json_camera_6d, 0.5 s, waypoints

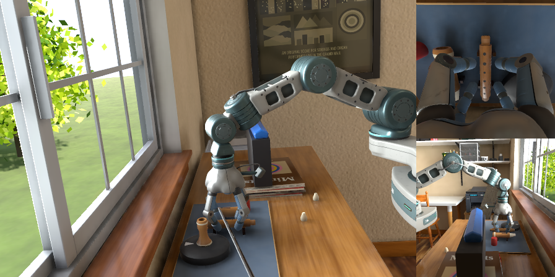R 55 226 1096, 9 97 24, -76 22 -61, 57, tips 0 -38 157, 38 0 157, 0 38 158, -38 0 157. Base. Camera 536, -9 -97 -24
{"arm": {"position": [0.055, 0.226, 1.096], "rotation": [0.645, 0.129, -0.753, -0.759, 0.224, -0.611], "gripper": 0.057, "thumb": [0.000, -0.038, 0.157], "index": [0.038, 0.000, 0.157], "middle": [0.000, 0.038, 0.158], "ring": [-0.038, 0.000, 0.157]}, "base": [0.000, 0.000, 0.000]}

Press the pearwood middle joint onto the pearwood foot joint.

{"arm": {"position": [0.056, 0.231, 1.097], "rotation": [0.643, 0.132, -0.755, -0.761, 0.221, -0.610], "gripper": 0.048, "thumb": [0.000, -0.034, 0.157], "index": [0.033, 0.000, 0.157], "middle": [0.000, 0.033, 0.158], "ring": [-0.034, 0.000, 0.157]}, "base": [0.000, 0.000, -0.001]}
